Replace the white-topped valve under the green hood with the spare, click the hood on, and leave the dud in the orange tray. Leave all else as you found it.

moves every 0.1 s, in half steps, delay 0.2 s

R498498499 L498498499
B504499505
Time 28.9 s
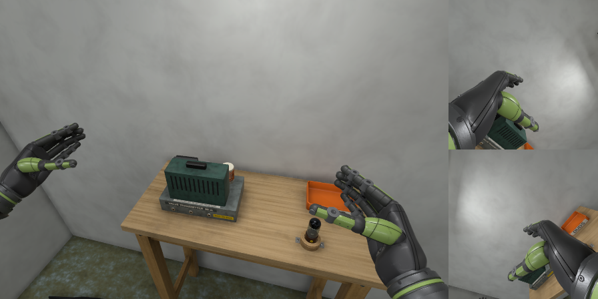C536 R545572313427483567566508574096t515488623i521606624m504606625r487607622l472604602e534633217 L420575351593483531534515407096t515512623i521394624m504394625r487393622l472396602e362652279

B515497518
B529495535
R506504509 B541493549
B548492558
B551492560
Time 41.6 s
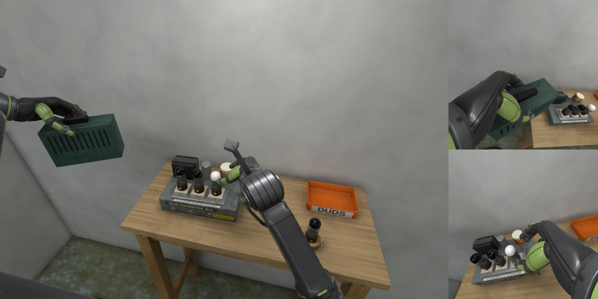C536 R503615372439564546561500579050t515515624i524579626m506580625r490540566l479539560e551632279 L401584389570572501501500400060t515490625i520414625m504416625r487418622l473415610e338605320

hold
hold
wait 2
R507500497
hold
hold
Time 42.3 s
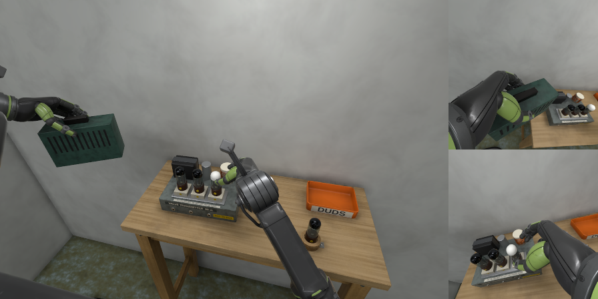C536 R502615372440564547562500579050t515515624i524579626m506580625r490540566l479539560e549634280 L401584389570572500501500400060t515490625i520414625m504416625r487418622l473415610e338605320

hold
R493504503
R487512510
R483516513
R483516513
R484518511
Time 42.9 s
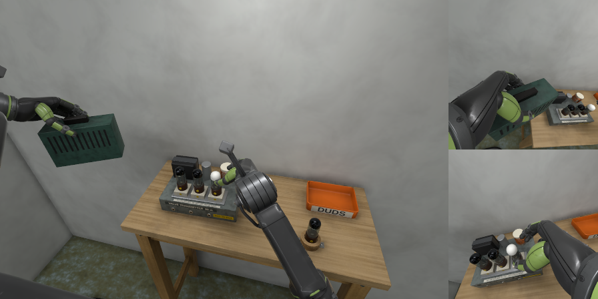C536 R501617374440564547562500579050t515515624i524579626m506580625r490540566l479539560e548634280 L401584389570572501501500400060t515490625i520414625m504416625r487418622l473415610e338605320

R484518511 Lt504436469i501541490l498498500
R485516509
R486512508
R492506505 Li498539491m500521495l500501500
R498502499
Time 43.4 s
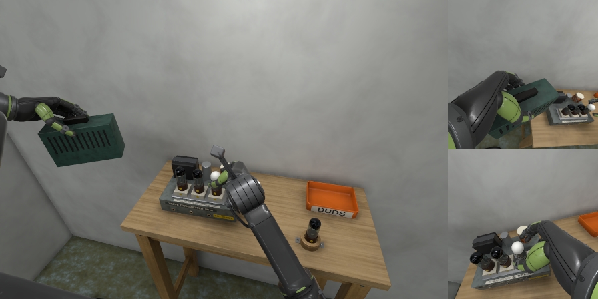C536 R496622378440564547562500579050t515515624i524579626m506580625r490540566l479539560e544636282 L401584389570572500501500400060t513490625i522415625m504416625r488418622l471413610e338605320

Li498538491r500509498l501503501
Rt500506500i500494500m500494500
Rt500512500i500488500m500488500
Rt500512500i500487500m500488500 Lt509435470r500509499l500501500
Rt500511500m500489500
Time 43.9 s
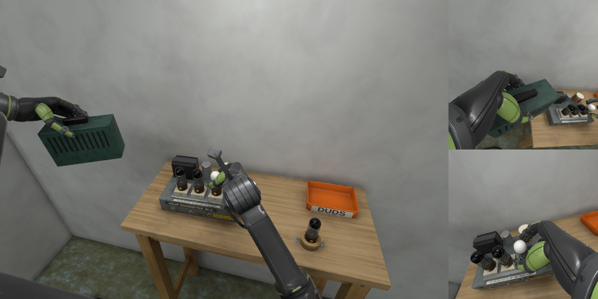C536 R495623378440564547562500579047t515516624i524578626m506578625r490540566l479539560e543637282 L401584389570572501501500400060t512491624i521415625m504416625r488418622l472413610e338605320

Rt500503500i500494500m500494500
Rt500505498i499495498m500497498r500500499
Rt502521493i498489496m500491495r500500497l500500498 Li499538490l499497499
Rt504535486i497483494m499485493
Rt505537483i497481493m499483492r500500497l501500497
